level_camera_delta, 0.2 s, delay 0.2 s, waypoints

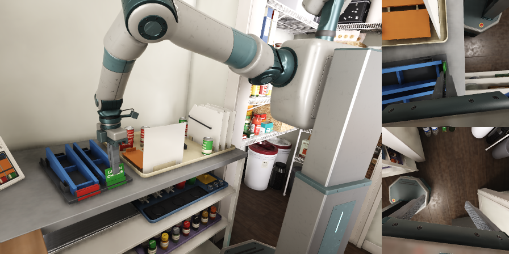R 836 324 1229, 0 100 0, 92 0 39, 128. L -237 398 698, 5 100 5, 73 0 -69, 4. Base. Camera 467, 3 29 96, 100 -10 0

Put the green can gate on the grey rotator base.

R499500500 L503505503494501505497
